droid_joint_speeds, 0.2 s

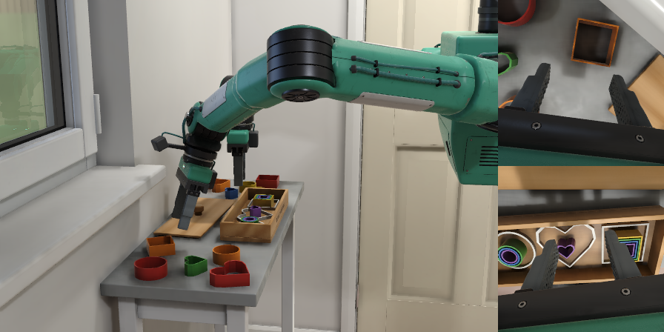R joints 91 19 -95 89 -90 85 -117, 610 -26 101, 1 0 -100, 11 -99 0, 52. L joints 104 34 -120 93 81 -66 89, 684 219 74, 28 14 -95, 45 -89 0, 66. Torso joints 560. Base. Camera 296 1447 484, 19 -96 -23, -98 -19 -1

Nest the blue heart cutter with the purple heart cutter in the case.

[-0.01, 0.40, 0.01, -0.01, 0.00, 0.00, -0.64, 0.53, -0.16, -0.18, -0.09, -0.17, -0.47, 0.13, 0.27, 0.40, 0.000, 0.000, 0.000, 0.00]
